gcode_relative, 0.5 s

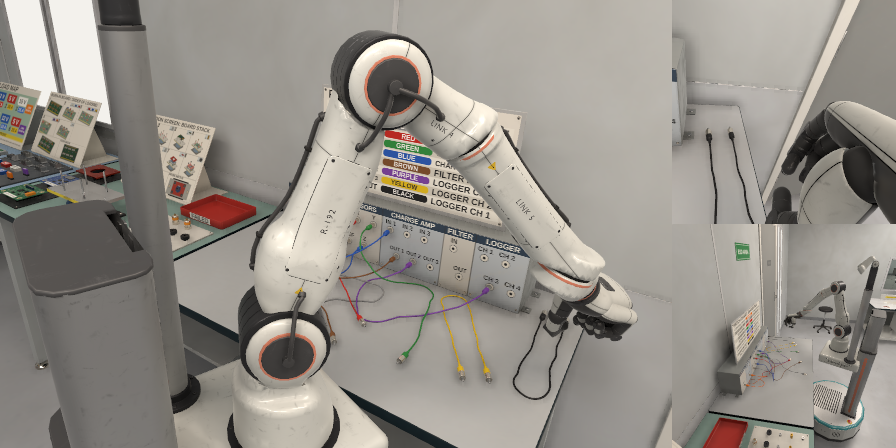R 636 -115 133, 20 27 -94, 96 -27 12, 7, tips 24 47 154, 25 87 157, 9 62 105, -14 57 93, -30 55 84. Base. Camera -214 -496 705, 54 74 -41, 82 -58 3

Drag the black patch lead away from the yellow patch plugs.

G91 G1 X-81.8 Y-33.2 Z-81.4 A-2.0 B4.8 C29.8 S6.8
